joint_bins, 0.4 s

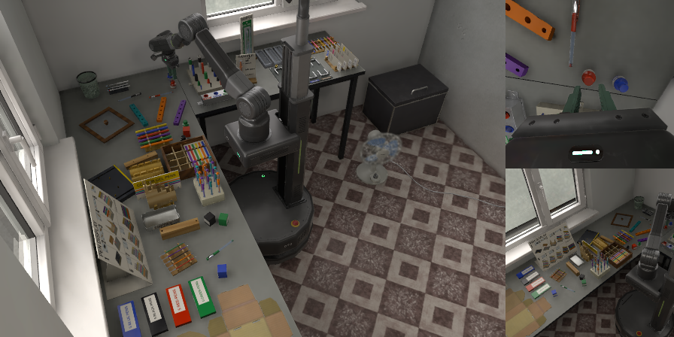R joints 67 62 53 0 64 -78, 260 -635 76, 0 0 -100, 19 -98 0, 33. Torso joints 415. Base. Camera 735 1463 1514, -28 -63 -72, -90 43 -2

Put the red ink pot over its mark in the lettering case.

128 131 129 128 124 128 76 128 128 128 128
